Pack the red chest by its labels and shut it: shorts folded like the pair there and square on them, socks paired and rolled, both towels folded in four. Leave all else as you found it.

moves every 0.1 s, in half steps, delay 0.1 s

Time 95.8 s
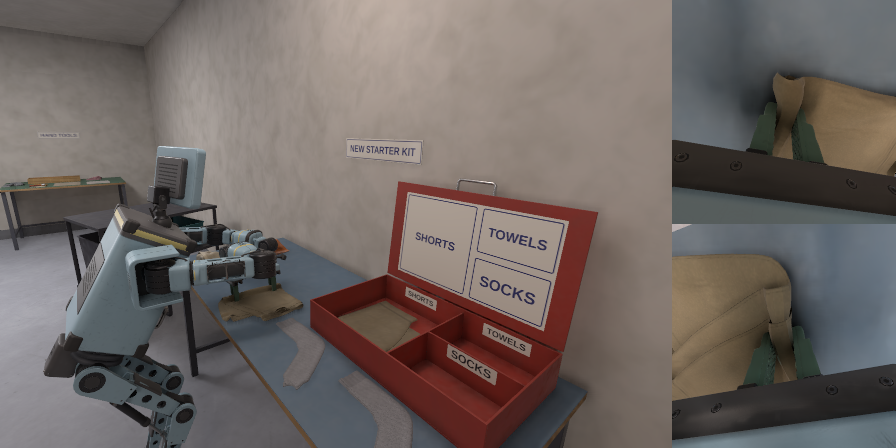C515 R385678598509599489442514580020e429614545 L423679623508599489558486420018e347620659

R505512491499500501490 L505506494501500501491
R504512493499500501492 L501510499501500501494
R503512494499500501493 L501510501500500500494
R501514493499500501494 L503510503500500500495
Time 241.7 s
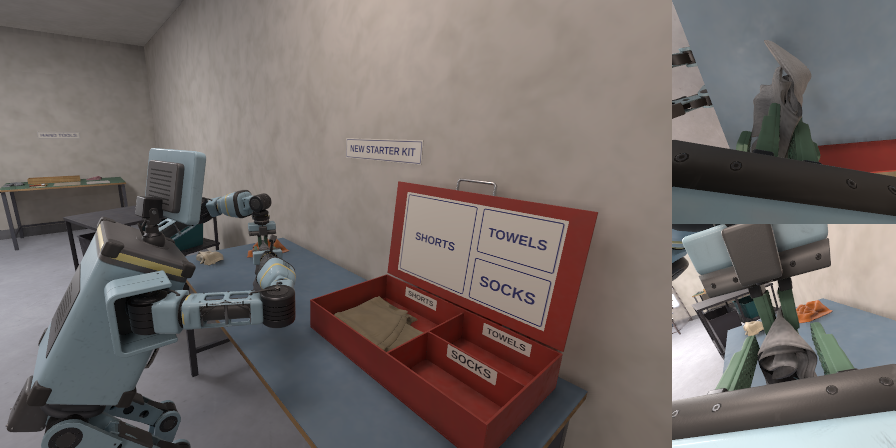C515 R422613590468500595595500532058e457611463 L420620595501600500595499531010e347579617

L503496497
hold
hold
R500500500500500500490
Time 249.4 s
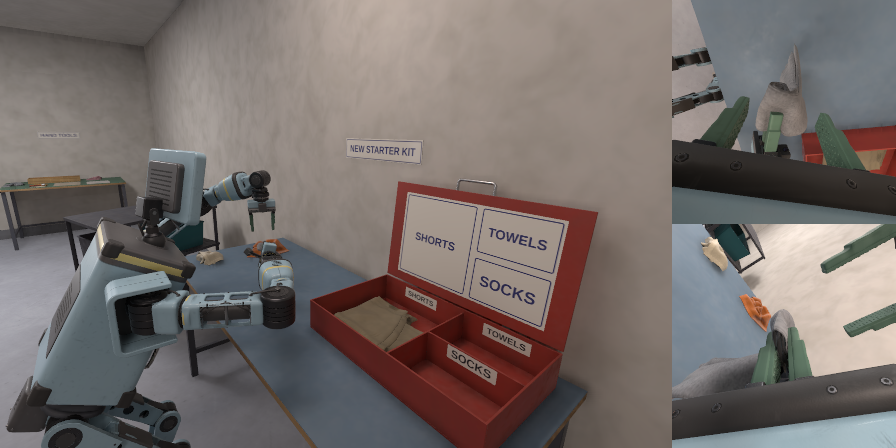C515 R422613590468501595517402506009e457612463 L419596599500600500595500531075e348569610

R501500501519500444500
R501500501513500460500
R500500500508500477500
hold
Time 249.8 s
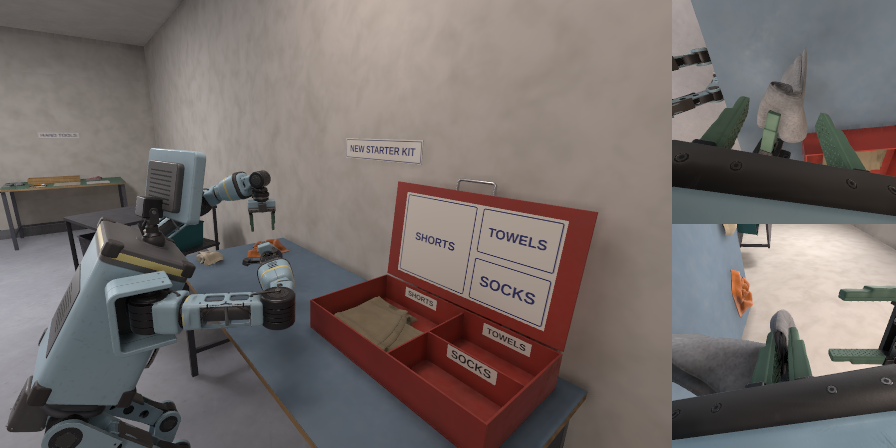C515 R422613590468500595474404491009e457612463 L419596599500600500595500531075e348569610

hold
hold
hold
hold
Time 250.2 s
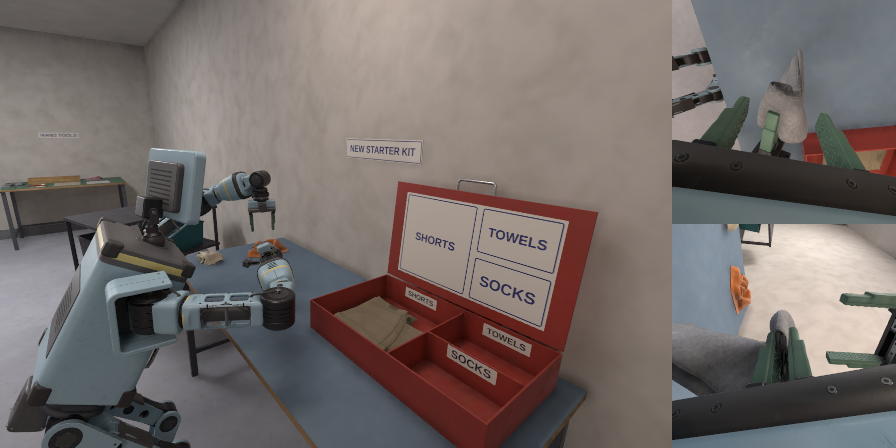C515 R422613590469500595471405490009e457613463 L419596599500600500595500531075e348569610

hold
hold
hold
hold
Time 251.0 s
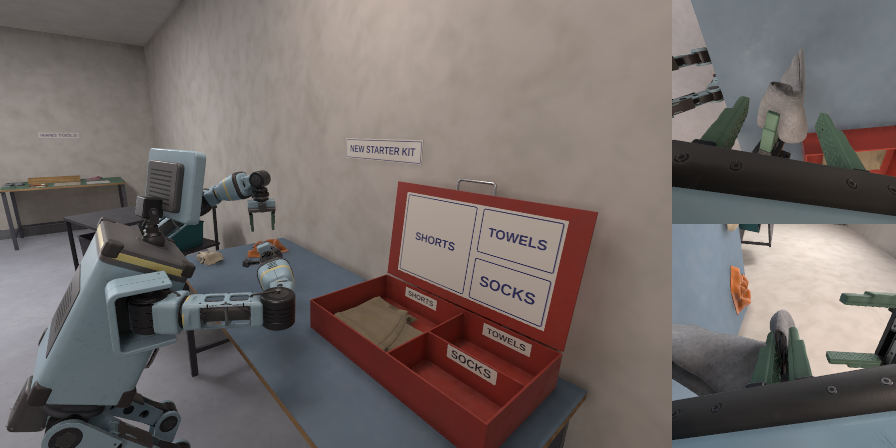C515 R422613590469500595471405490009e457613463 L419596599500600500595500531075e348569610

R500498500501500496500
R500498500504500487500
R500500500507500474500
R500500500514500458500
R500500500519500444500
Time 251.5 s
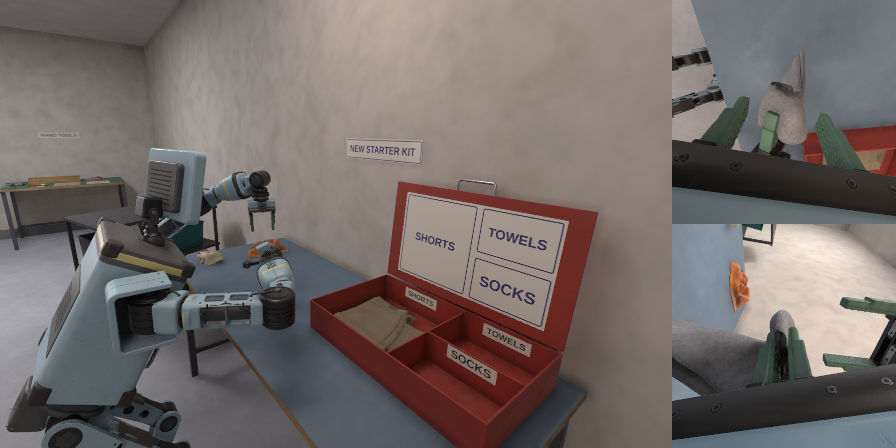C515 R422613590469500595462408488009e457612463 L419596599500600500595500531075e348569610

R500500500523500431500
R500500500525500420500
R500500500529500413500
R500500500529498410500
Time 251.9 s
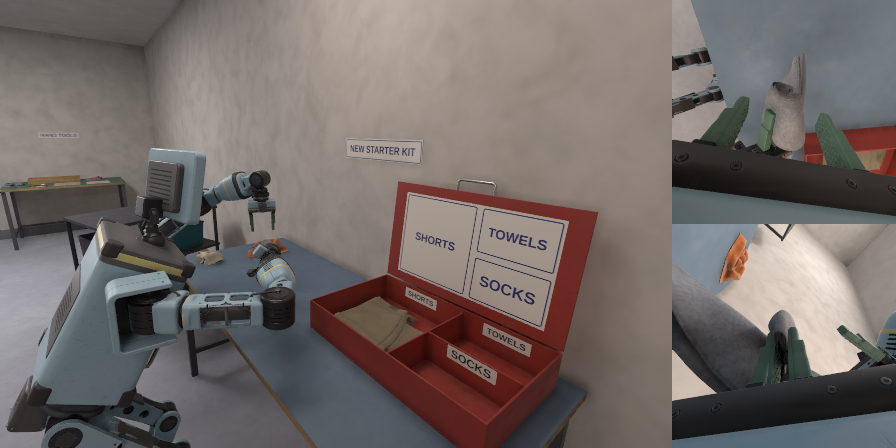C515 R422613590469500595428435477009e457613463 L419596599500600500595500531075e348569610

R500500500529498410500
R500500500529500413500
R500502500527500421500
R500500500523498431500
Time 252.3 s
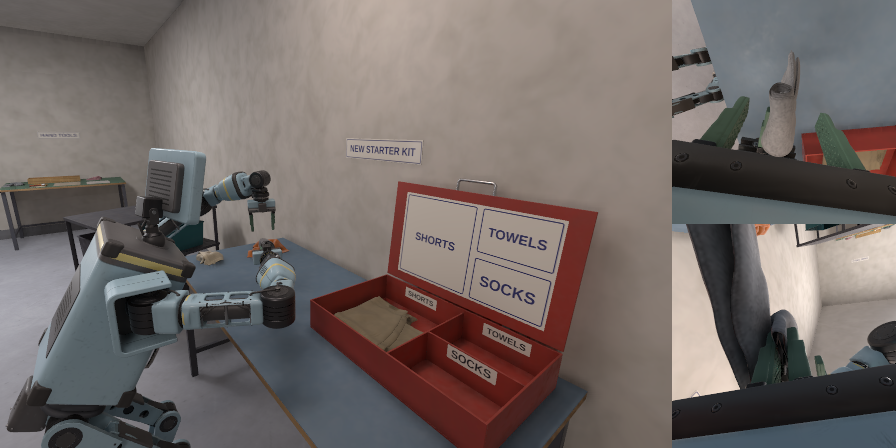C515 R422613590469500595405510469009e457612463 L419596599500600500595500531075e348569610

R500500500519498441500
R500500500515500457500
R500500500509500473500
R499500499504500487500
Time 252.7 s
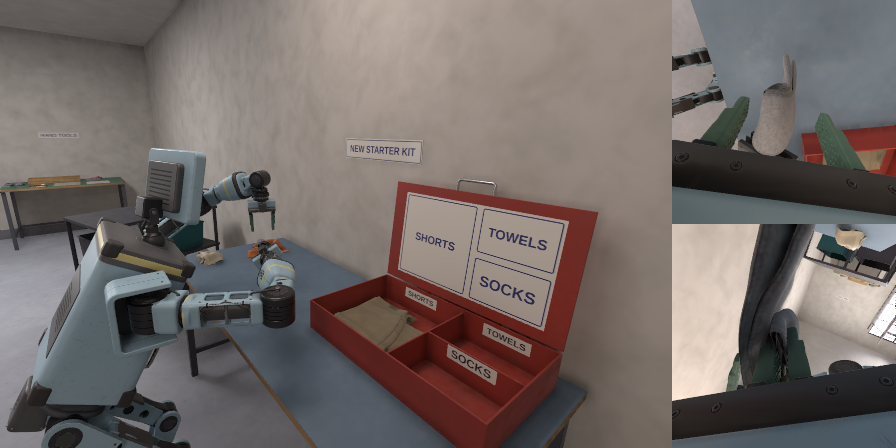C515 R422613590469500595420554474009e457612463 L419596599500600500595500531075e348569610

hold
R500500500501500499500
hold
hold
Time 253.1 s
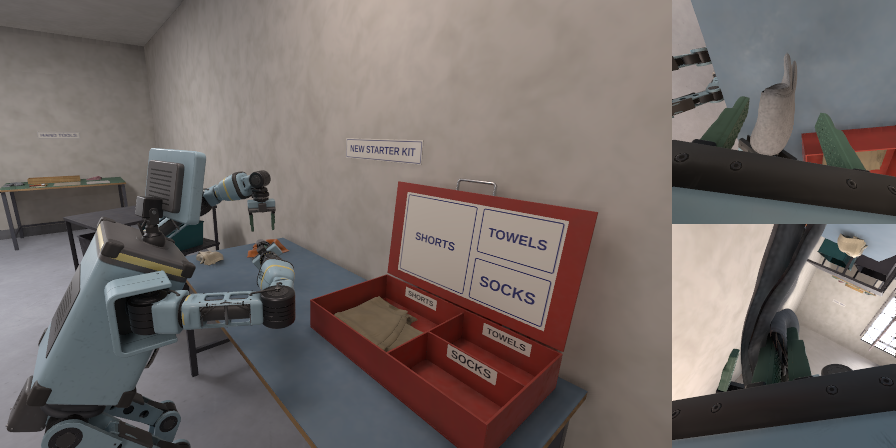C515 R422612590469500595423559475009e457612463 L419596599500600500595500531075e348569610

hold
hold
hold
hold
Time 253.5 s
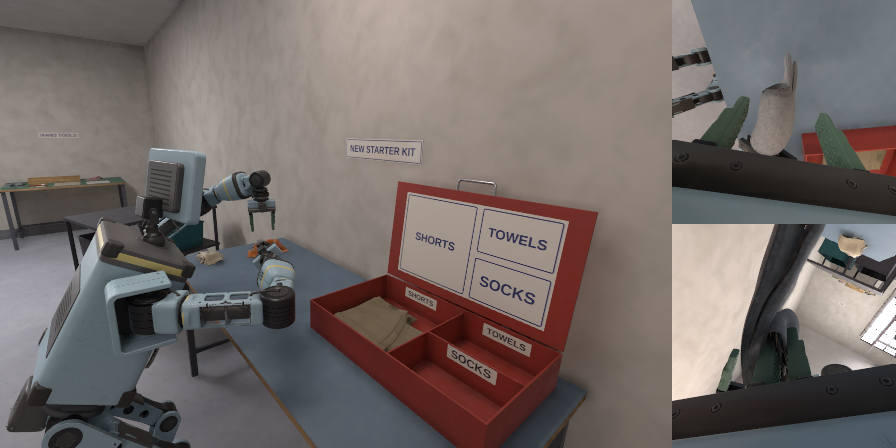C515 R422613590469500595423559475009e457612463 L419596599500600500595500531075e348569610

hold
hold
hold
hold
hold
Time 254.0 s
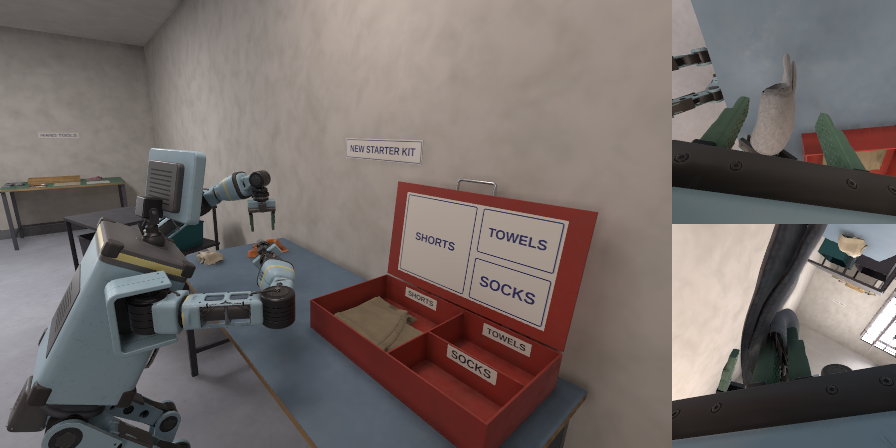C515 R422613590469500595423559475009e457612463 L419596599500600500595500531075e348569610

hold
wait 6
R500500500501500496500
R500500500505500486500
R500500500510500471500
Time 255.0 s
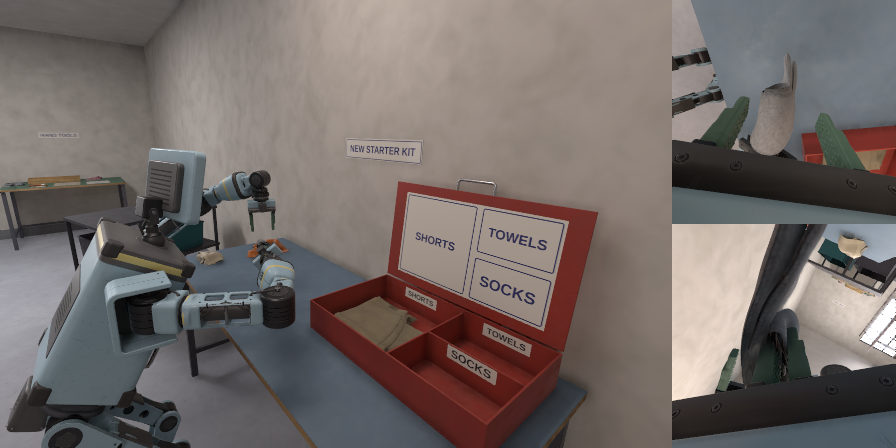C515 R422613590469500595425561475009e457612463 L419596599500600500595500531075e348569610

R500500500514500456500
R500500500519498441500
R500500500524498427500
R500502500528500417500
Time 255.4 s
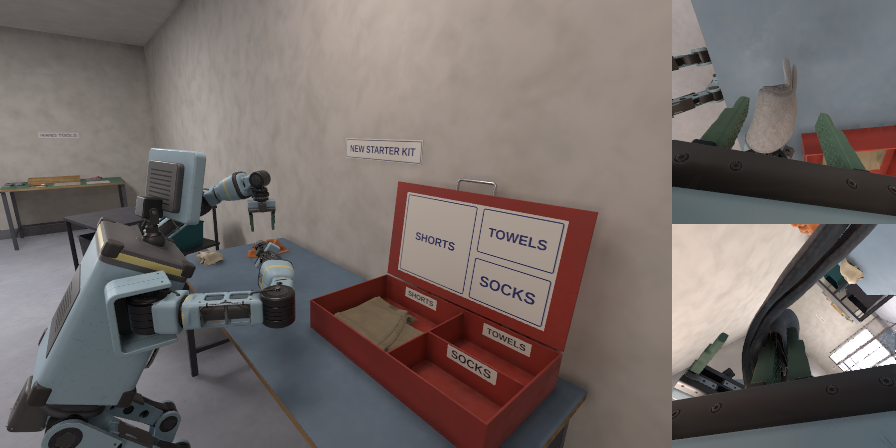C515 R422613590468500595453587484009e457611463 L419596599500600500595500531075e348569610

R500500500529500410500
R500500500530498408500
R500500500530498411500
R500500500529500415500
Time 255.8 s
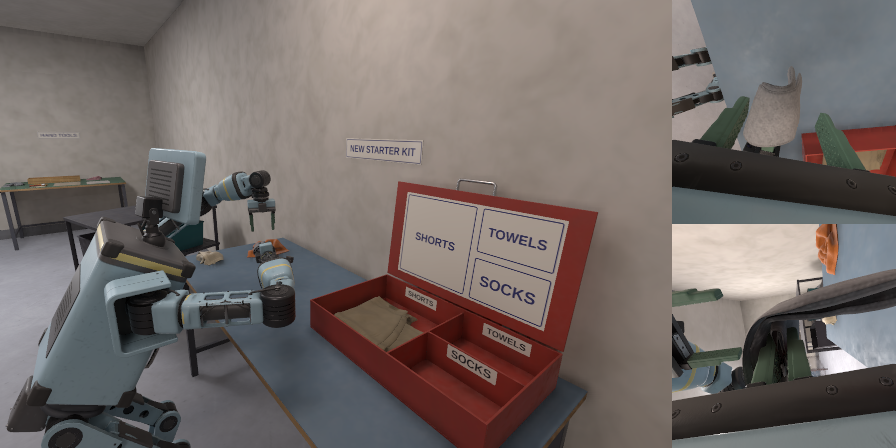C515 R422613590468501595518598505009e457611463 L419596599500600500595500531075e348569610

R500498500527500421500
R500500500523498431500
R500500500518498446500
R500500500514500461500
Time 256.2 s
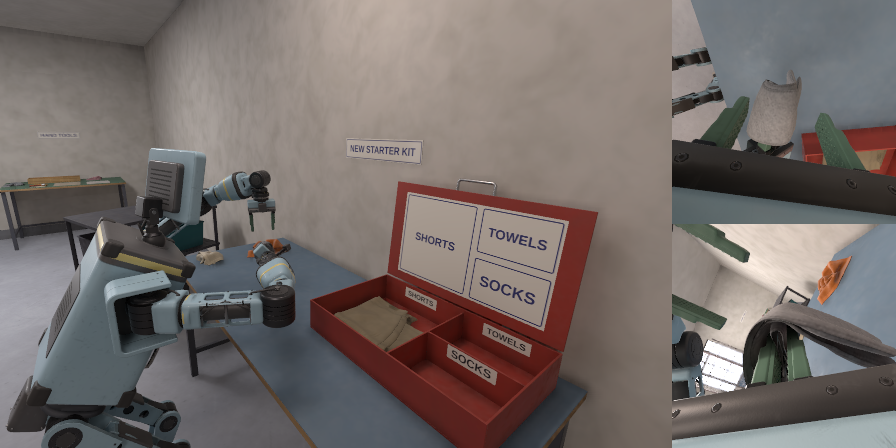C515 R422613590469500595567571522009e457611463 L419596599500600500595500531075e348569610

R500500500508500477500
R500500500504500490500
hold
hold
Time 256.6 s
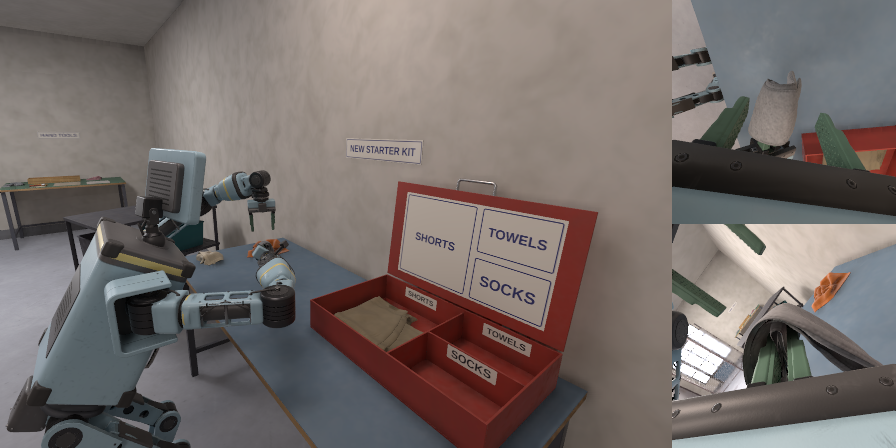C515 R422613590469500595577558525009e457611463 L419596599500600500595500531075e348569610

hold
hold
hold
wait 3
R500500500501500493500
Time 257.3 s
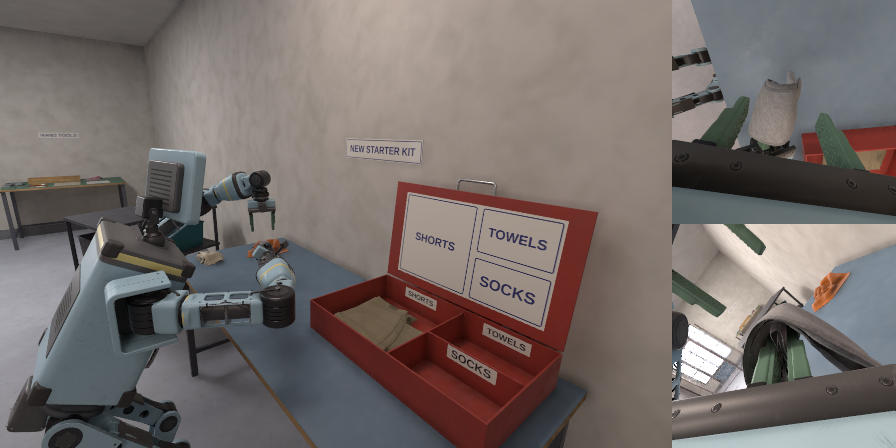C515 R422613590469500595577559525009e457611463 L419596599500600500595500531075e348569610

R500500500506500479500
R501500501514500461500
R503500500519500444500
R503500500523500428500
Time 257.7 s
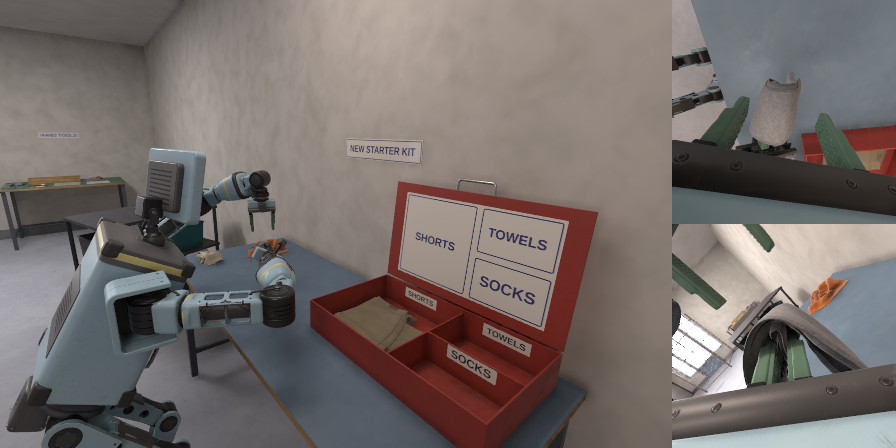C515 R422613590469500595585545528009e457611463 L419596599500600500595500531075e348569610

R501500501525500414500
R501500501529500404500
R500500500531498401500
R500500500531498401500
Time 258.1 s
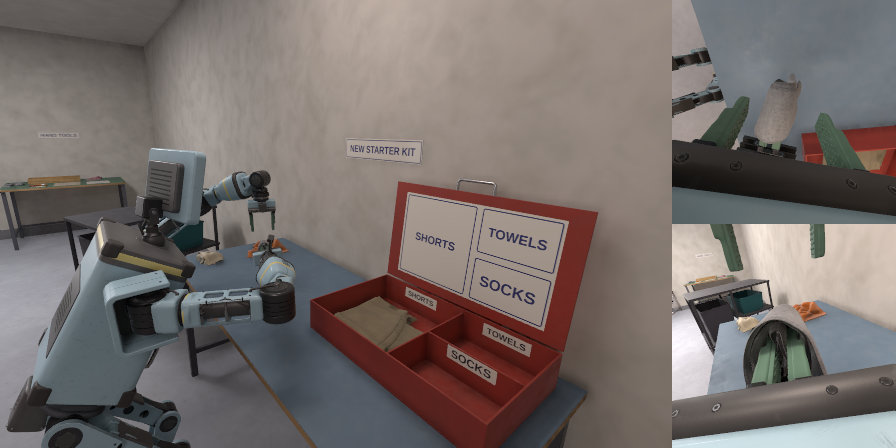C515 R423613590470501595594481530008e457608463 L419596599500600500595500531075e348569610

R500500500530498405500
R499498499528498414500e500496500
R499500499524498430500e500504500
R499500499518496446500
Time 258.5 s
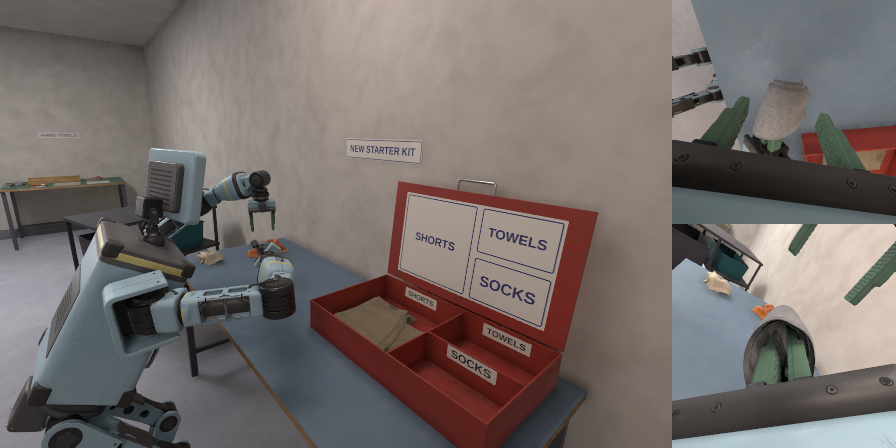C515 R422613590470501595556419518008e457606463 L419596599500600500595500531075e348569610

R499500499511498464500e500504500
R500502500506500481500e500496500
Re500498500
Re500500500
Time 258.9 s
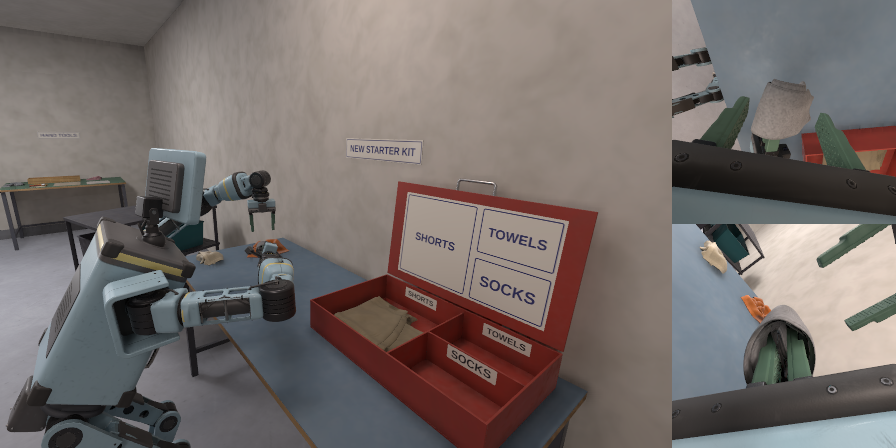C515 R422613590469500595530405510008e457607463 L419596599500600500595500531075e348569610

Re500500500
Re500500500
Re500498500
Re500500500
hold
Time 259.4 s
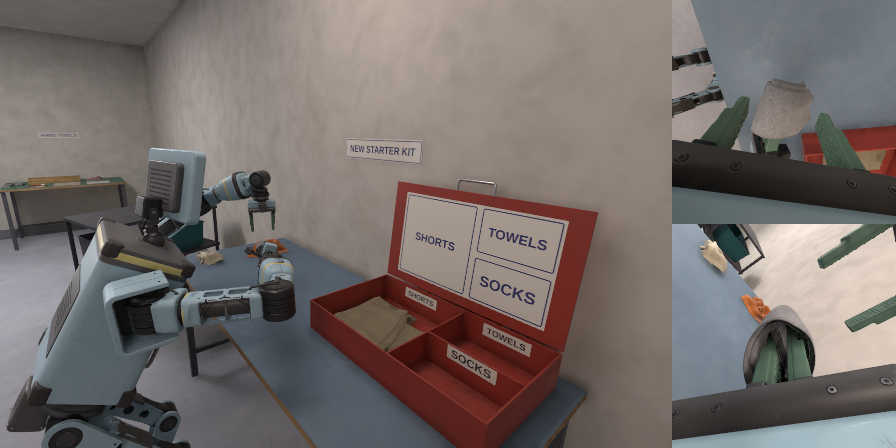C515 R422613590469500595530405510008e457607463 L419596599500600500595500531075e348569610

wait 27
R500500500500500500500
R500500500497500506500
R501500501495502517500
R503500500490502532500
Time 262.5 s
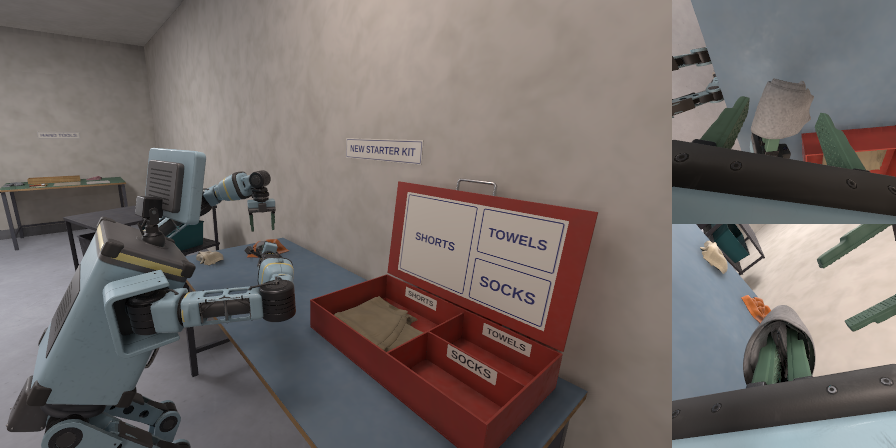C515 R422613590469500595530405510008e457607463 L419596599500600500595500531075e348569610

R501500501483502545500
R503502500480502557500
R501500501477504572500
R501502501472504586500
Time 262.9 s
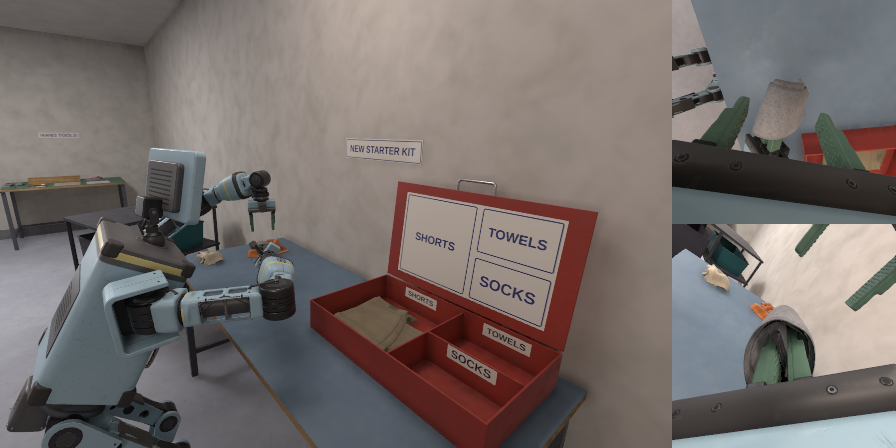C515 R422613590470501595560423520008e457606463 L419596599500600500595500531075e348569610

R499500501470502595500
R499502499469502602500
R499500499469502602500
R499500499470500597500
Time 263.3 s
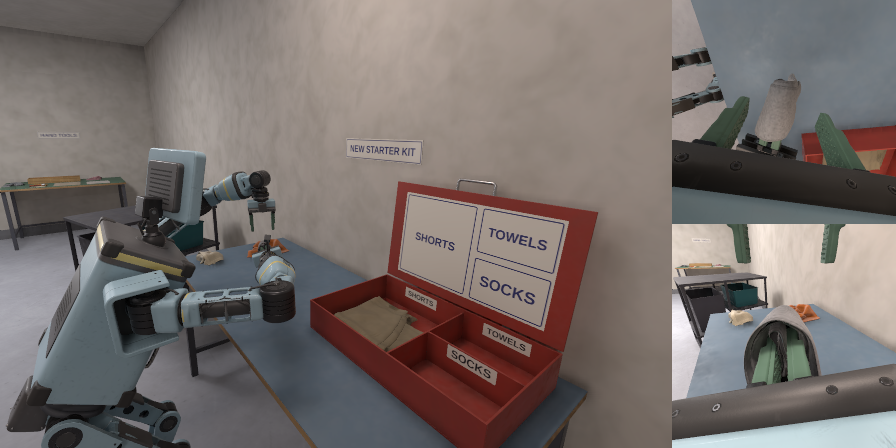C515 R423613590470502595595487530008e457608463 L419596599500600500595500531075e348569610

R500498500471500593500
R500500500475502583500
R499500499480502569500
R497498500484500556500
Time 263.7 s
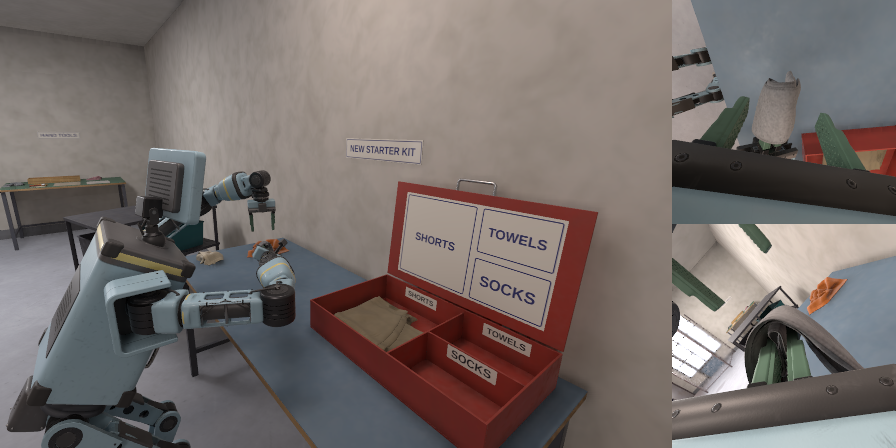C515 R423613590469501595579556525008e457611463 L419596599500600500595500531075e348569610

R497496500487498540500
R499498499492500523500
R499500499498500509500
hold
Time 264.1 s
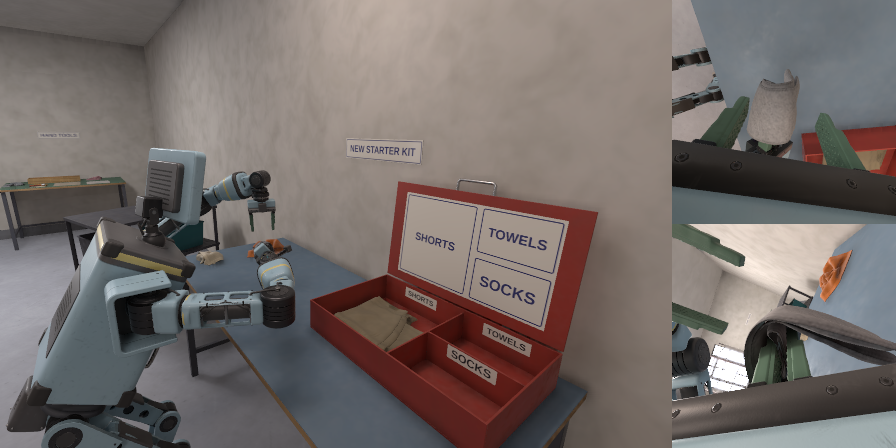C515 R422612590469500595557580519008e457611463 L419596599500600500595500531075e348569610

R500500500500500500500
hold
hold
hold
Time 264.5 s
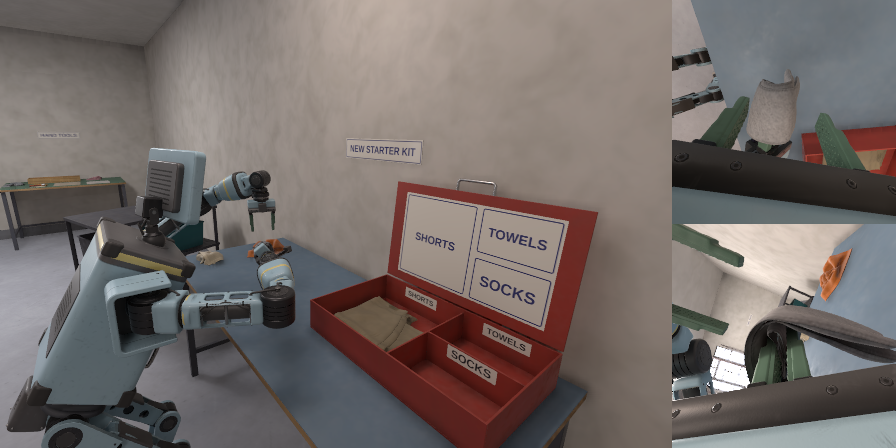C515 R422613590469500595556581518008e457611463 L419596599500600500595500531075e348569610

hold
hold
hold
R500500500499500504500
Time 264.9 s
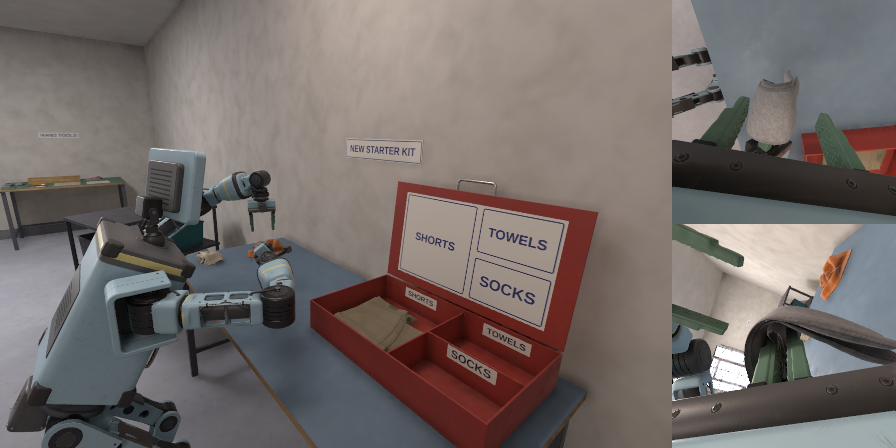C515 R422613590469500595556581518008e457611463 L419596599500600500595500531075e348569610

R500500500496500513500
R500500500492500523500
R501500501487500534500
R501500501482502549500
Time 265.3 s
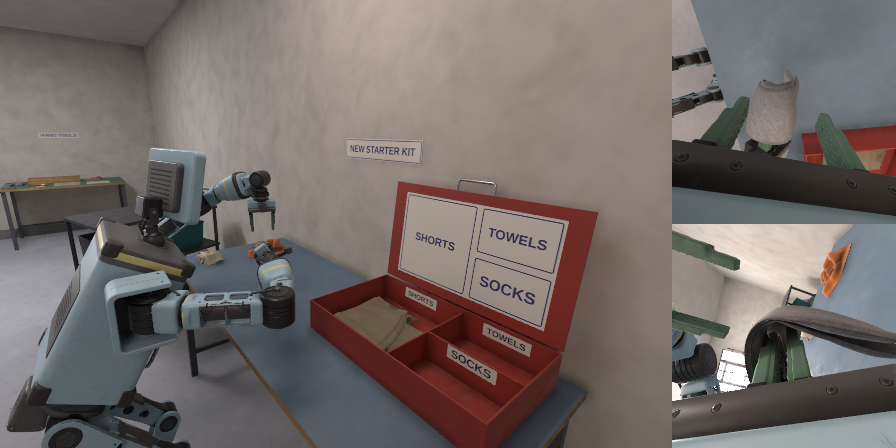C515 R422613590469500595549586516008e457612463 L419596599500600500595500531075e348569610

R500500500479502565500
R499500499475502577500
R500500500469502586500
R500500500468500593500
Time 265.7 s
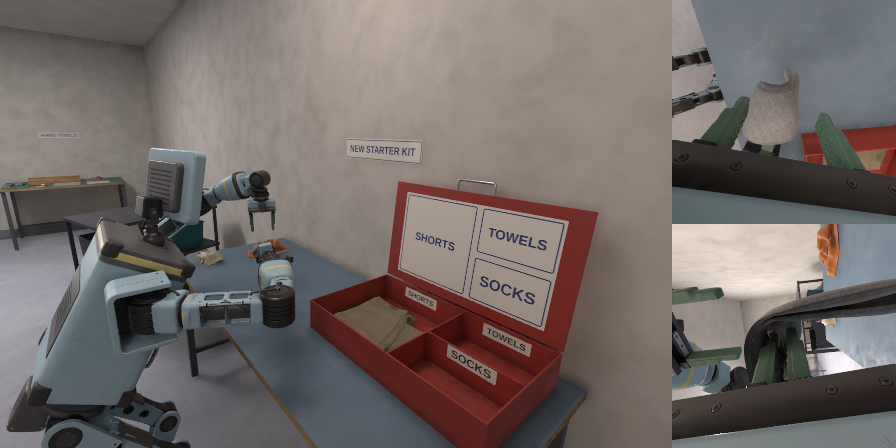C515 R422613590469501595504600501008e457611463 L419596599500600500595500531075e348569610

R500498500468500596500
R500500500468502596500
R500498500470502595500
R500500500471502587500
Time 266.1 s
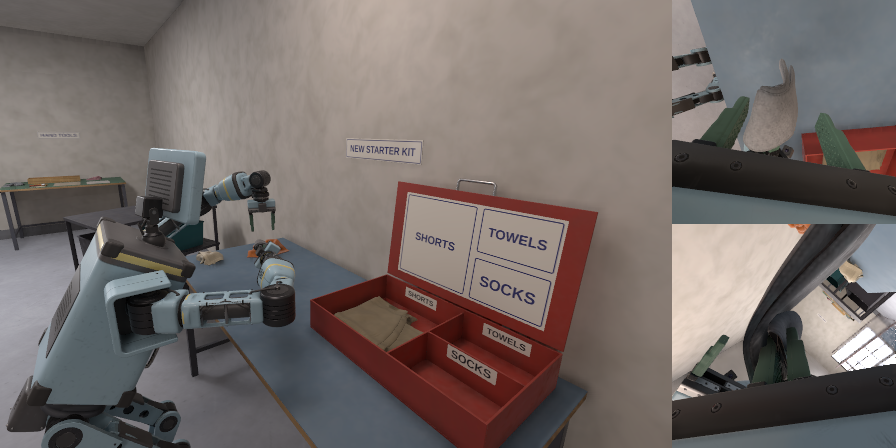C515 R422613590469501595437575478008e457611463 L419596599500600500595500531075e348569610

R500500500475500577500
R500500500480500566500
R500500500484502553500
R500500500487500537500
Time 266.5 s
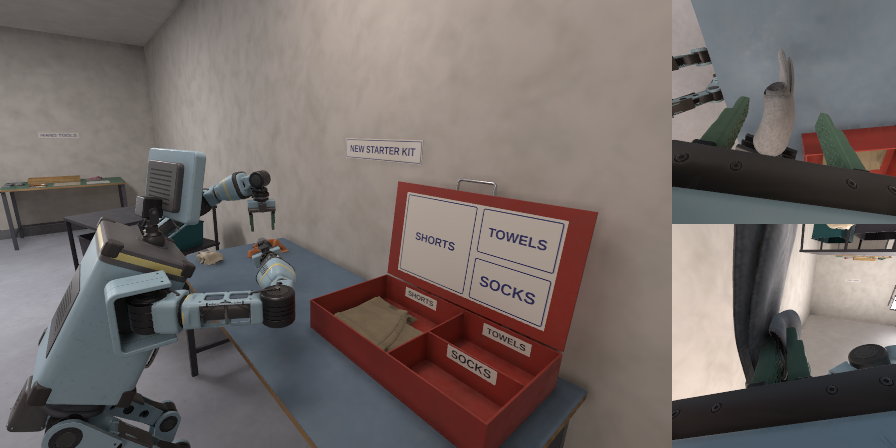C515 R422613590468500595407521469008e457611463 L419596599500600500595500531075e348569610

R500500500492500523500
R500498500498500511500
hold
R500500500500500500500
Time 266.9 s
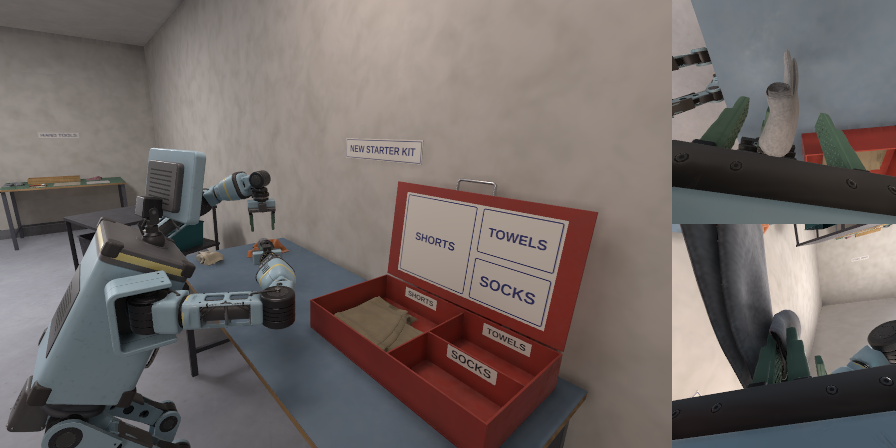C515 R422613590469500595405500469008e457612463 L419596599500600500595500531075e348569610

hold
hold
hold
hold
